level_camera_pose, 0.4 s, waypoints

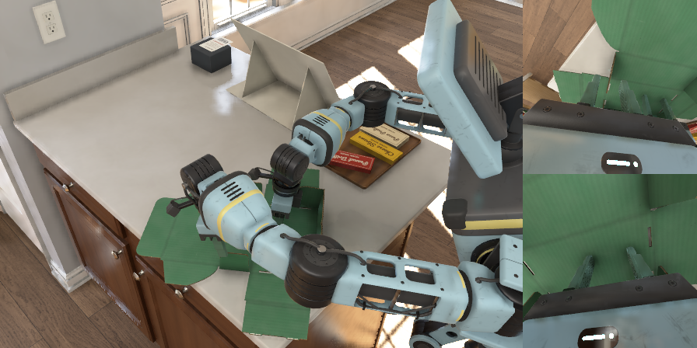R 42 954 888, -10 99 2, 18 0 98, 59. L -88 867 735, 16 99 -3, 18 0 98, 35. Base. Camera 969, 0 66 75, 100 0 0
R511738472490599502518500598059 L478717434516599497518500598035 B500500500

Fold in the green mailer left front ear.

R511741472491600501518500598060 L477717435515599497518500598035 B499500500
